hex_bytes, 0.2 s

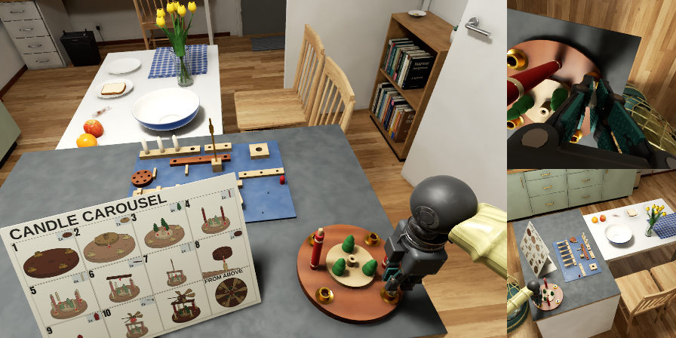R 267 604 309, 0 100 0, 0 0 -100, 8. Base. Camera 698, -2 69 73, 100 4 0

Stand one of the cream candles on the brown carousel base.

7F7805837800800800EFF800800800
